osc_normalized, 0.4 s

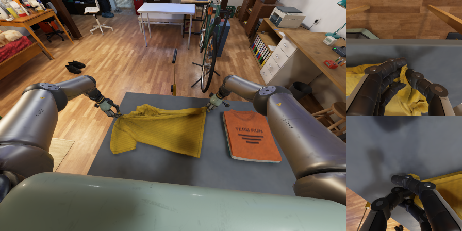R 719 -215 29, 10 24 -97, -92 40 0, 0, tips 0 8 139, 23 -12 140, 0 22 152, -23 -11 140. L 591 453 34, -3 -37 -93, 100 -10 0, 4, tips 0 11 146, 23 -5 147, 0 -10 148, -23 -1 146. Base. Head 5 55. Camera 129 8 736, 57 5 -82, 9 -100 0

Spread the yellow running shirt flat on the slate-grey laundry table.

[0.000, 0.000, 0.000, 0.000, 0.000, 0.000, -0.09, 0.000, -0.310, 0.045, 0.000, 0.235, 0.005, 0.000, 0.263, 0.005, 0.000, 0.285, 0.000, -0.004, 0.002, 0.002, 0.000, 0.000, 0.000, 0.01, 0.000, 0.151, -0.005, 0.000, -0.157, -0.006, 0.000, -0.159, -0.010, 0.000, -0.183, -0.012, 0.000, 0.000, 0.000, 0.000, 0.000]
